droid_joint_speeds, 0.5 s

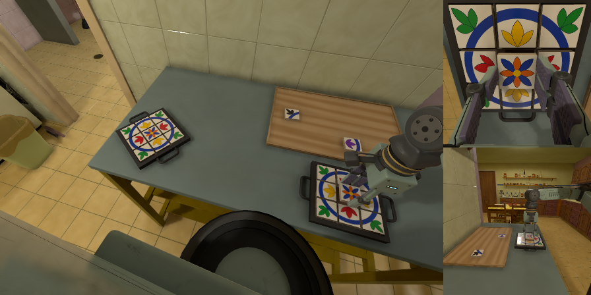R joints 104 105 -82 129 106 -87 112, 515 -223 51, 0 0 -100, 100 6 0, 47. Torso joints 590. Base. Head 20 55. Camera 224 25 511, 54 20 -82, 35 -94 0

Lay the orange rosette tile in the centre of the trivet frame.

[-0.01, -0.02, -0.06, 0.01, -0.05, 0.03, 0.01, 0.51, 0.000, 0.000, 0.000, 0.000, 0.00, 0.00]
